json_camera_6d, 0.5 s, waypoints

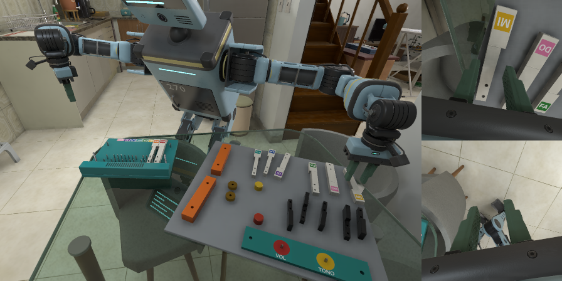R -555 -174 863, -2 83 56, -61 -45 65, 32. L 429 109 640, -3 83 56, -98 -14 17, 32. Base. Camera 479, 2 -83 -55
{"right": {"position": [-0.555, -0.174, 0.863], "rotation": [-0.791, 0.326, -0.519, -0.612, -0.450, 0.650], "gripper": 0.032}, "left": {"position": [0.429, 0.109, 0.640], "rotation": [-0.218, 0.543, -0.811, -0.976, -0.144, 0.166], "gripper": 0.032}, "base": [0.000, 0.000, 0.000]}

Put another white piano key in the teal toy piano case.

{"right": {"position": [-0.555, -0.174, 0.863], "rotation": [-0.791, 0.326, -0.519, -0.612, -0.451, 0.650], "gripper": 0.032}, "left": {"position": [0.430, 0.124, 0.650], "rotation": [-0.218, 0.542, -0.811, -0.976, -0.144, 0.166], "gripper": 0.032}, "base": [0.000, 0.000, 0.000]}
